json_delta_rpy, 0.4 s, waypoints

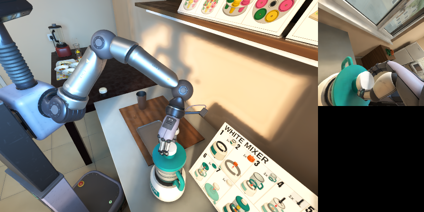R 130 -555 272, 0 0 -100, -99 10 0, 43, tips 14 10 104, 19 65 105, 5 65 105, -8 37 47. Base. Camera -191 -677 726, 70 35 -62, 44 -90 -1

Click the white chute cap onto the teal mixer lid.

{"arm": {"position": {"x": 0.2, "y": -0.2, "z": -10.3}, "rotation": {"roll": 0.1, "pitch": -0.3, "yaw": 0.4}, "grip": 0.35, "thumb": {"thumb_x": 0.0, "thumb_y": 25.0, "thumb_z": -5.0}, "index": {"index_x": -1.4, "index_y": -13.1, "index_z": -2.7}, "middle": {"middle_x": -0.1, "middle_y": -11.9, "middle_z": -3.1}, "ring": {"ring_x": 0.0, "ring_y": -0.9, "ring_z": -0.1}}}
